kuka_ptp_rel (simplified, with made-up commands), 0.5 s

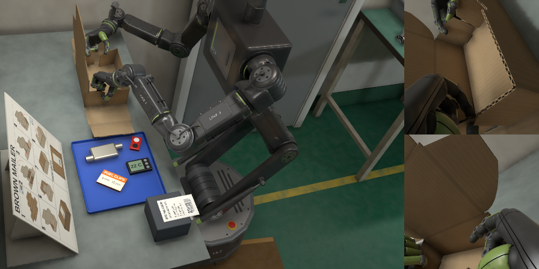R joints 5 22 34 83 94 -85 2, 439 -355 877, 7 98 -21, 100 -7 1, 30, tips 26 17 124, 17 81 126, 6 44 72, -10 41 64, -21 39 58. L joints 53 7 -72 92 33 -61 -8, 474 -152 848, 42 8 -91, -20 98 -1, 0, tips 18 -36 105, 20 -54 109, 7 -45 63, -10 -43 56, -22 -42 51. Torso joints 410. Base. Camera 776 1087 2112, -36 -58 -73, -92 34 19

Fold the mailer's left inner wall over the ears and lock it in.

R: GRIP(37.0)
R: SET_thumb({thumb_x 0.0, thumb_y -1.2, thumb_z -0.4})
R: SET_ring({ring_x 0.1, ring_y -0.1, ring_z 1.4})
L: GRIP(16.0)
L: SET_thumb({thumb_x -1.1, thumb_y 8.3, thumb_z 0.0})
L: SET_index({index_x -2.1, index_y -13.4, index_z -1.1})
L: SET_middle({middle_x 0.0, middle_y 1.2, middle_z 10.3})
L: SET_ring({ring_x -0.5, ring_y 2.5, ring_z 6.6})
L: SET_little({little_x 0.6, little_y 3.1, little_z 7.7})
